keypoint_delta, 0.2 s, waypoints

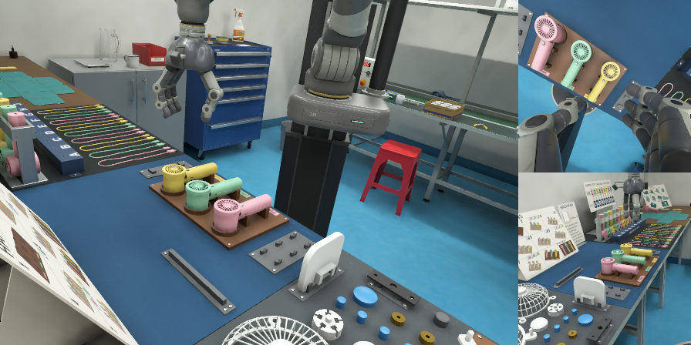R -145 274 921, 0 100 0, -96 0 27, 69, tips 0 -47 176, 30 45 178, 0 45 178, -30 45 178. Base. Camera 502, 5 42 91, 99 -12 0

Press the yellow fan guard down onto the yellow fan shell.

done
